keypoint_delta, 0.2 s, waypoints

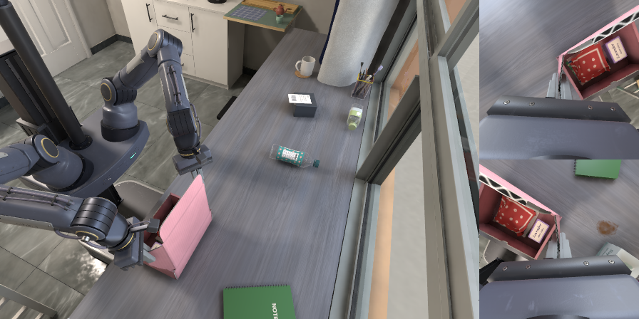R -214 710 271, 29 96 2, 22 -4 -97, 3. L -106 709 517, 18 96 -23, -87 4 -50, 3. Base. Camera 891, 3 75 66, 100 -4 0

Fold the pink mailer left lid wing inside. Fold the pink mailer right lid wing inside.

R491506526517496485503496475 L474505488521498499519498517 B500500500
